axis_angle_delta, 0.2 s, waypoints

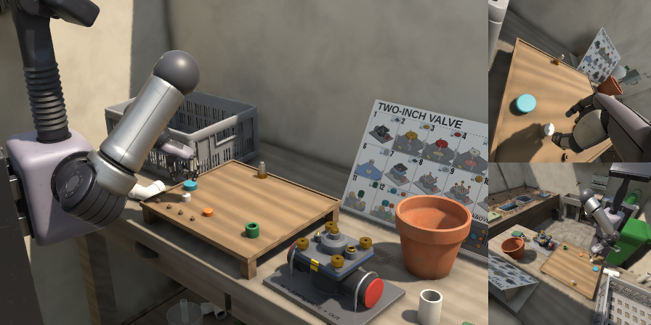R 364 73 122, 0 0 -100, 84 -54 0, 20, tips 12 16 105, 13 62 105, 5 37 62, -9 34 56. Base. Camera -179 -1133 768, 47 78 -42, 85 -53 -4

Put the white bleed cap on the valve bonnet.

position: 0.0 0.0 -0.7; rotation: 0.95 0.10 -0.30 0.1; gripper: 2.1; thumb: 0.0 0.0 0.0; index: 0.0 0.0 0.0; middle: 0.0 0.0 0.0; ring: 0.0 0.0 0.0
base: 0.0 0.0 0.0
